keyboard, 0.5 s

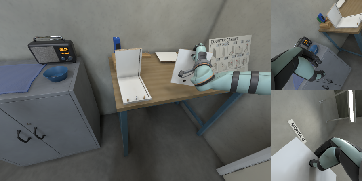R 304 206 526, 19 35 92, 9 -94 34, 8, tips 13 29 104, 16 48 104, 4 51 104. L -397 141 138, 0 100 0, -1 0 -100, 18, tips 13 -24 104, 20 -55 105, 5 -55 105. Base. Head -14 32. Camera 443, 3 68 74, 100 -4 0

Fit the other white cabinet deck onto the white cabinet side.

R> a90 r10 s44 i4 q9 x8
